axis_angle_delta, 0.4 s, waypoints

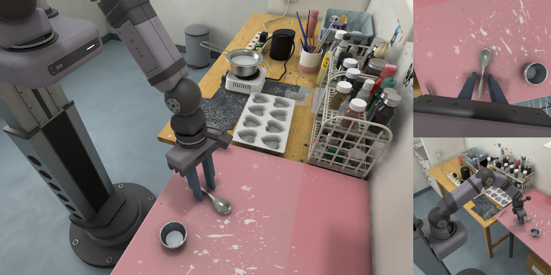R 577 -87 28, 17 -5 -98, -35 -94 -1, 36. Camera 726 -419 581, -28 65 -71, 92 38 -1

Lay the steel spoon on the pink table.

position: -0.5 0.1 4.7; rotation: -0.08 0.02 1.00 0.6; gripper: 7.4
